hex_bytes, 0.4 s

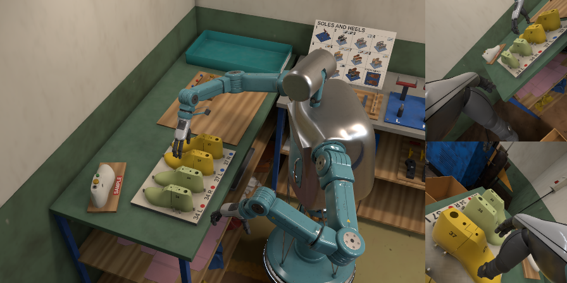R -161 1321 1407, -2 100 1, -39 0 -92, 80, tips 15 0 125, 21 95 125, 4 94 125. L 31 1249 941, 0 100 0, 91 0 -41, 96, tips 15 12 123, 21 -106 124, 4 -106 125. Base. Camera 2246, -2 67 74, 100 3 0

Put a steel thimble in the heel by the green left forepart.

7FA80358280380A8012AB800800800800800800800800800800800800800800800000800800800800800800800800800800800800
